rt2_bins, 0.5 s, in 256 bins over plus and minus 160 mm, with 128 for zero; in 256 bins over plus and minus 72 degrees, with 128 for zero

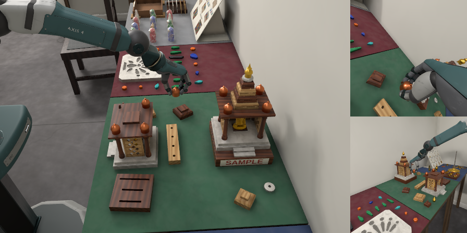R 684 170 179, 0 0 -100, 97 24 0, 21, tips 15 29 124, 24 63 126, 7 66 125. Base. Camera 685 -630 766, -1 75 -66, 100 -2 -4

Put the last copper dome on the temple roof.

0 46 130 144 128 127 133 240 128 128 128 128 128 128 128 128 128 128 128 128
